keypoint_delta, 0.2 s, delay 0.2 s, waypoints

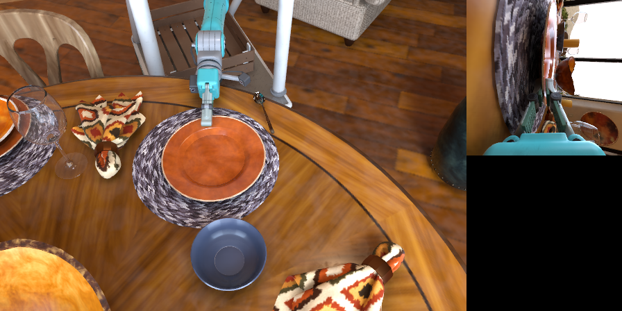R -87 684 604, -2 22 -98, 0 -98 -22, 4. Camera 710, -3 81 59, 100 3 0

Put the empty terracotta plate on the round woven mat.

R500501500500509503499487498
